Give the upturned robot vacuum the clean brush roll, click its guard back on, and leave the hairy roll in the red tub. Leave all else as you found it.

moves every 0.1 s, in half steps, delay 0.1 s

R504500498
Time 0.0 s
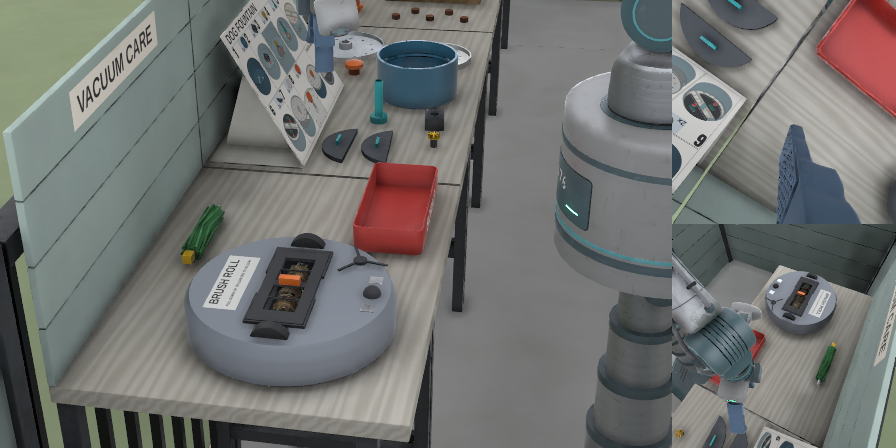C529 R490682726499600500516500401090e560561693

R502506497
R502518497e497520500
R501536498e497538500
R503550500e497548500
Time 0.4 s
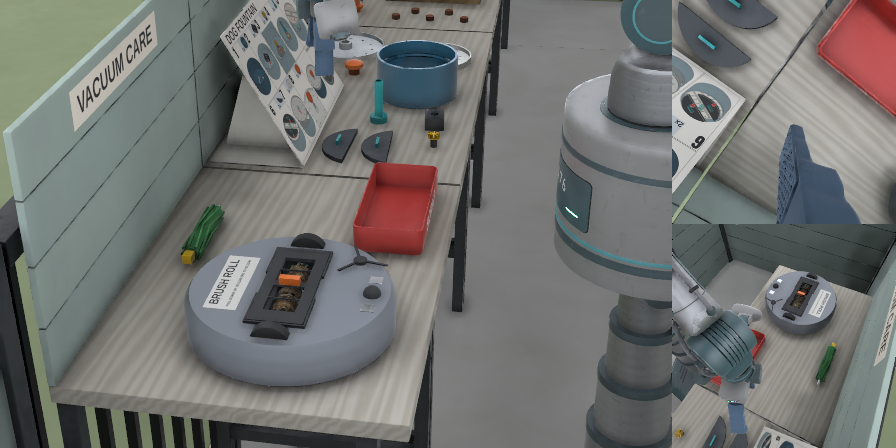C529 R490685726499600500516500401090e560562693

R503552500e496548502
R504546498e497544500
R502542497e498542499
R502540497e498542499
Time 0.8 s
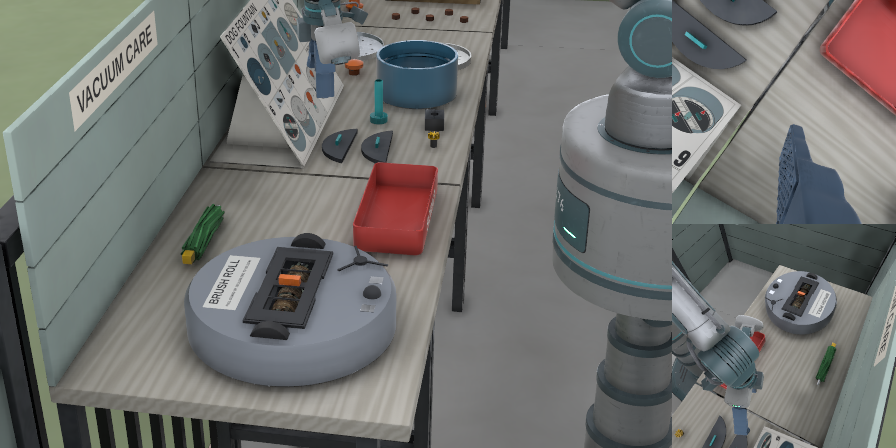C529 R490695726499600500516500401090e559572694

R501532498e501540498
R503516500e504526498
hold
hold
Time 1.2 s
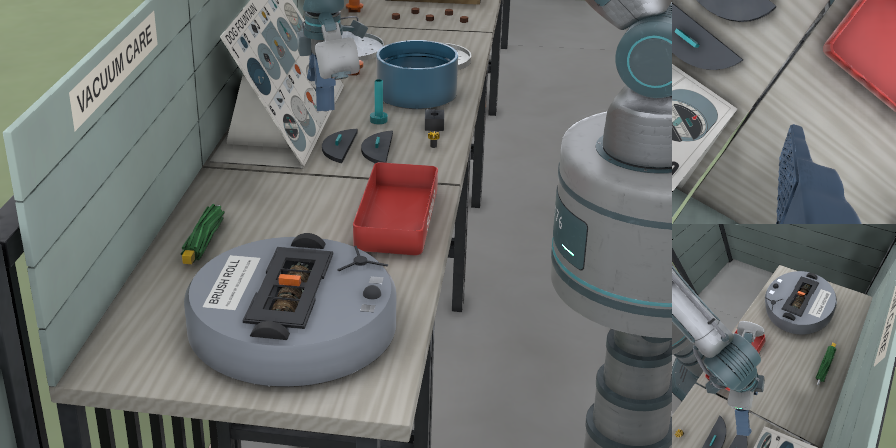C529 R490701726499600500516500401090e560580693

hold
hold
R500502483500496500500
R501502466500490500495
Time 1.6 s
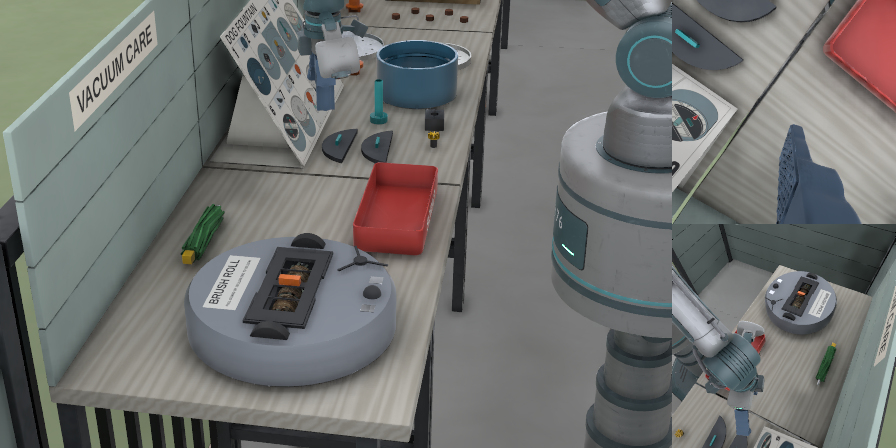C529 R490701726499600500516500401090e560579693

R500502443500484500500
R499502424497480500492
R496504405497474500500
R496504392498470499495
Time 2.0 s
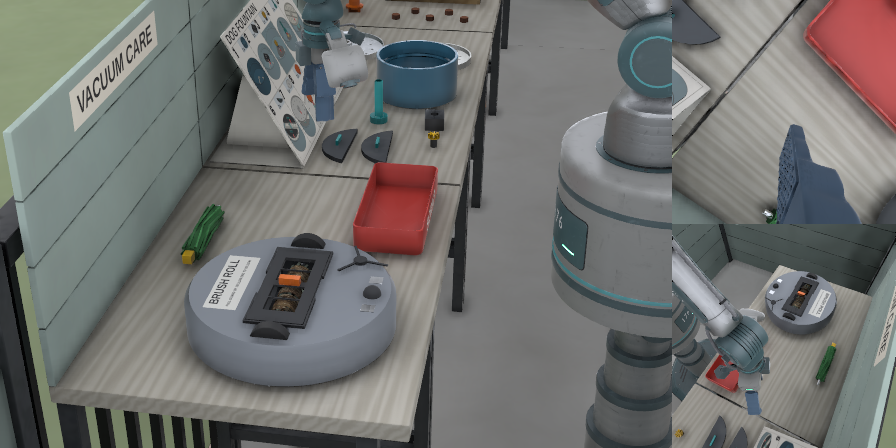C529 R489701713499600499529499404081e560578688

R498504383497468498500
R496502382496466499495
R496502385496466499500
R498502383497468498495
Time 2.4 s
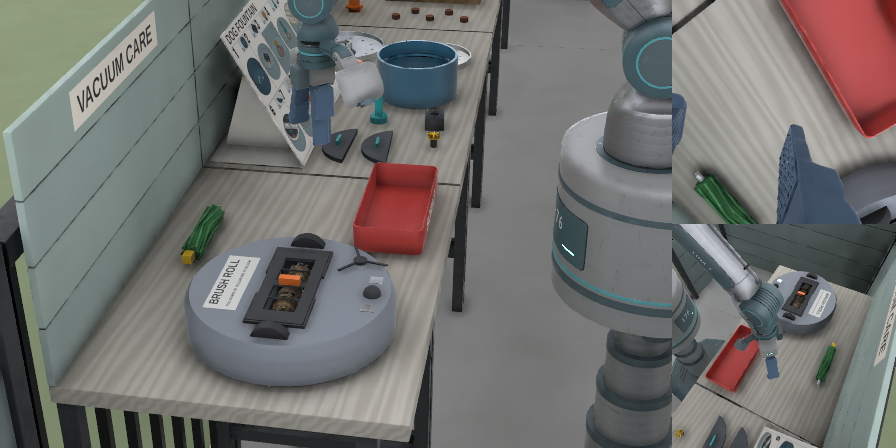C529 R488701688501600498551498414071e559575677

R496504382497468498500
R496504382497466498496
R496504382495466496500
R496504382495468496495
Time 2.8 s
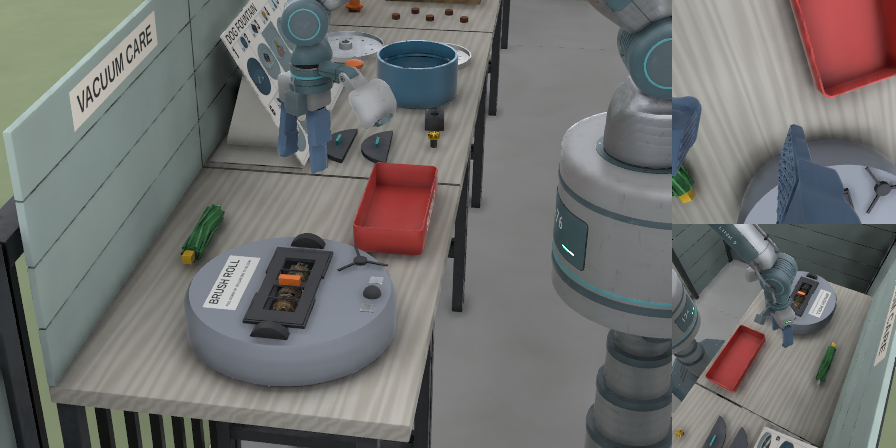C529 R487702663503600497571496430062e557575665

R495504384497468498500
R496504385497466498495
R496504385497466498500
R496502385497468498496
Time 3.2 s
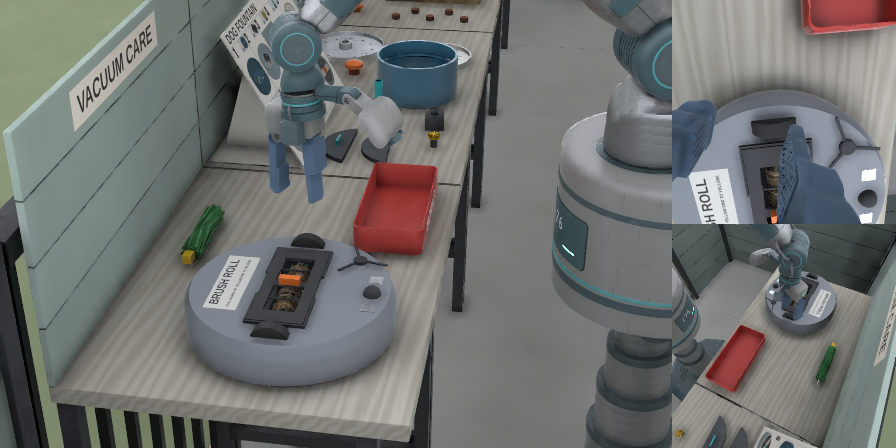C529 R486703637507600497586493450052e555578653

R495504386497468498500
R496504392497470498497
R496504405498474499500
R498502423498478499500
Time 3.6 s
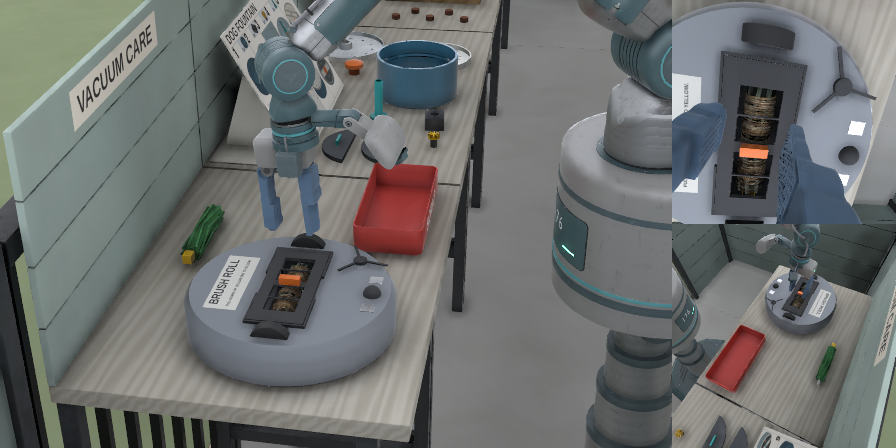C529 R485703613510600498595490471045e553583641

R501502446498484499500
R501502466498490499500
R501500486
R500500497497498500500
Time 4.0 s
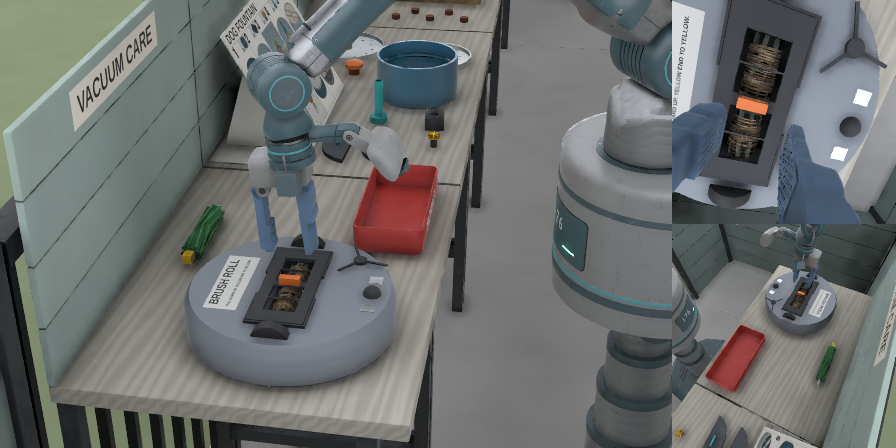C529 R484704602511599499598489481045e552587633

hold
hold
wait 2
R503500502
R505500504
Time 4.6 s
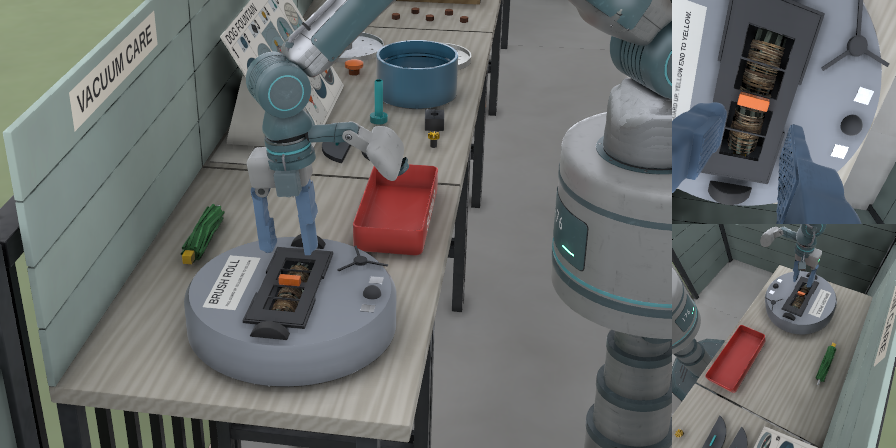C529 R484703602511599498598489482045e552587633

hold
hold
hold
R497518508
R490536513
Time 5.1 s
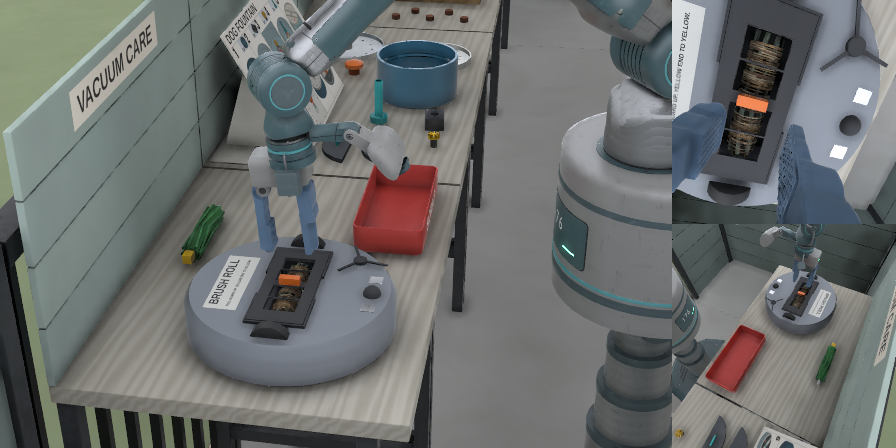C529 R484703602511599498598489482045e552587634

R488554516
R489558514500500500494
R493550510
R498536506502500501493
